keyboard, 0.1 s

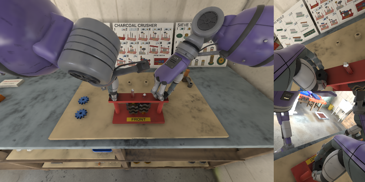R 101 260 242, 1 100 -1, -87 0 -49, 22, tips 16 29 124, 24 66 125, 6 67 125, -10 42 56. L -84 259 241, 0 100 0, 34 0 -94, 24, tips 14 -29 123, 24 -67 125, 5 -68 125, -10 -42 57. Base. Head 0 45. Camera 406, 0 71 71, 100 0 0

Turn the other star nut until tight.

R> r1 e6 x15 L> a1 f1 e7 x15 ring -1 -1 -1
